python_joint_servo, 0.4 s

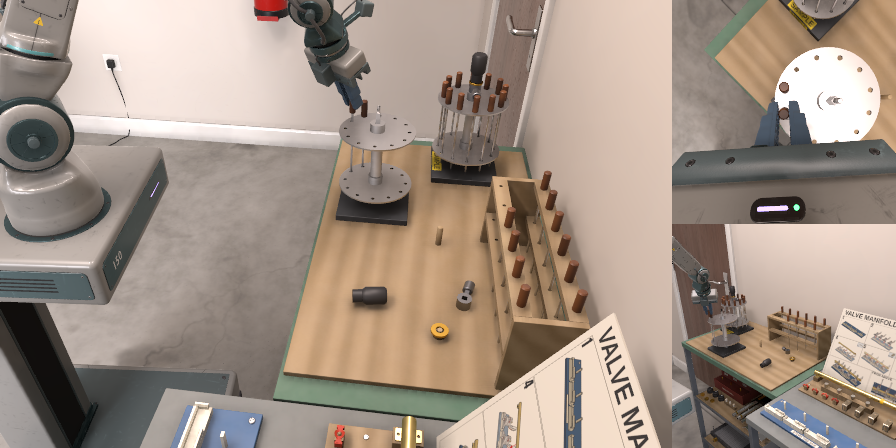R joints -34 21 -12 112 30 27 -46, 539 249 222, 30 30 -91, 71 -71 0, 11. Torso joints 541. Camera 554 -733 691, -4 79 -61, 100 5 0
arm.servo_j([-0.591, 0.364, -0.209, 1.960, 0.527, 0.467, -0.807])
arm.gripper.move(0.011)
torso.move(0.541)

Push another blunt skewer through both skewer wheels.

arm.servo_j([-0.564, 0.390, -0.177, 1.977, 0.560, 0.425, -0.845])
arm.gripper.move(0.000)
